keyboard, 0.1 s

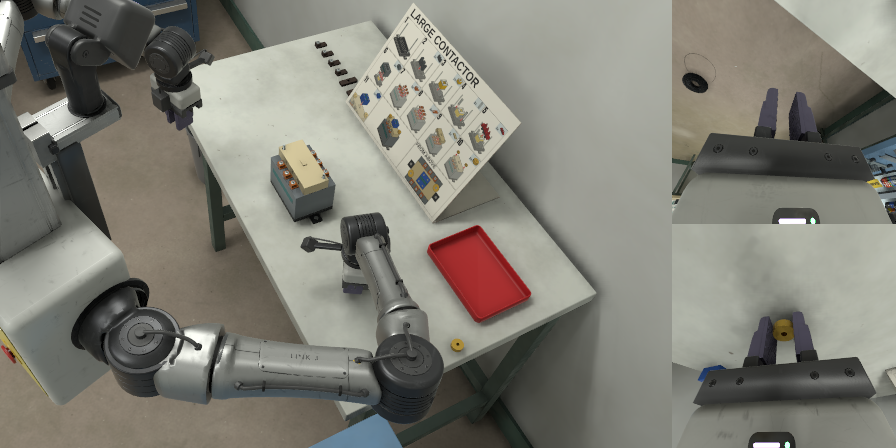R 141 1160 701, 0 100 0, 6 0 100, 23. L -235 1012 989, 0 100 0, 74 0 -67, 18. Base. Camera 1188, 7 81 59, 100 -9 0

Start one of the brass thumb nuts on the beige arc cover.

R> a6 r13 w14 q1 x4
